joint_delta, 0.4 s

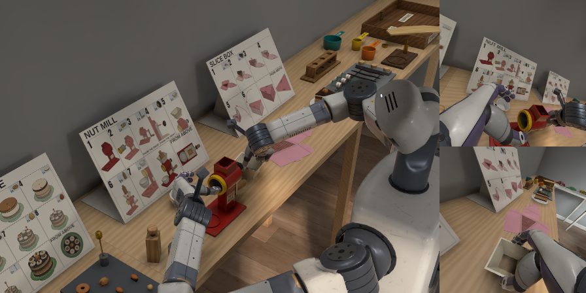R joints 91 43 -108 93 51 -89 147, 633 -319 897, 34 4 -94, 12 -99 0, 69, tips 15 7 124, 24 92 125, 6 90 125, -10 40 62, -21 39 56. L joints 67 49 -74 112 48 -24 103, 572 16 1042, 2 -92 -39, -100 -1 -3, 75, tips 15 -2 125, 24 -92 125, 6 -91 126, -10 -40 64, -22 -40 57. Torso joints 675. Base. Camera -162 987 1956, 48 -69 -55, -82 -58 1

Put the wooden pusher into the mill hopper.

R521514510520506495468486t502521498i499486500m500487498r500500497l500501497 L745544422488842307134499t500500500i500500500m500500500r500500502l501500502 T502 B500500500
